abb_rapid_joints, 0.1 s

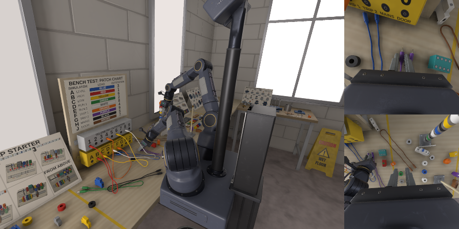R joints 11 26 -13 89 -10 44 -17, 522 -401 253, 26 0 -97, -1 -100 0, 20. L joints -55 101 -37 48 -13 34 78, 591 -184 16, 57 12 -81, 20 -98 0, 15. Torso joints 583. Base. Camera -167 678 679, 47 -82 -32, -86 -51 4
T_ROB_R: MoveAbsJ [10.6,25.6,-12.7,89.3,-10.4,44.4,-17.3], vmax, fine, tool0;
T_ROB_R: g_MoveTo 20.0;
T_ROB_L: MoveAbsJ [-55.3,101.3,-37.4,47.8,-12.7,34.1,78.0], vmax, fine, tool0;
T_ROB_L: g_MoveTo 14.9;
Set_torso [582.9];
Set_base [0.0,0.0,0.0];

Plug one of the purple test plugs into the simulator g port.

T_ROB_L: MoveAbsJ [-55.1,101.5,-37.4,47.6,-12.7,34.0,78.0], vmax, fine, tool0;
T_ROB_L: g_MoveTo 0.2;
Set_base [0.2,0.0,0.0];
